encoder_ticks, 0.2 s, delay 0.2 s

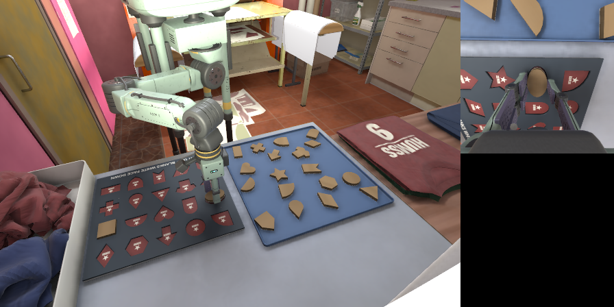R joints 77 96 -82 103 98 -97 -52, 675 -208 41, 0 0 -100, 98 -18 0, 36. Torso joints 597. Base. Camera 1099 -360 558, -68 34 -65, 49 87 -5
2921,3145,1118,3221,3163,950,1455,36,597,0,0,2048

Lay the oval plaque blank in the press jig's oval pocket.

2922,3137,1111,3225,3153,955,1456,30,597,0,0,2048
